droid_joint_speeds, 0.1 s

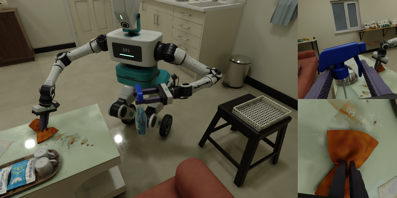R joints 60 54 -76 82 -125 61 -52, 594 -385 24, 39 -11 -91, 92 -3 40, 9. L joints -37 56 29 134 136 -31 108, 406 206 318, 62 -78 0, -78 -62 0, 61. Torso joints 20. Base. Camera 1012 575 822, -72 -36 -59, -43 90 -2

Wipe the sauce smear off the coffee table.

[-0.04, -0.17, 0.00, 0.42, -0.17, 0.26, 0.59, 0.95, 0.00, 0.00, 0.00, 0.00, 0.00, 0.00, 0.00, 0.54, 0.000, 0.000, 0.000, 0.00]
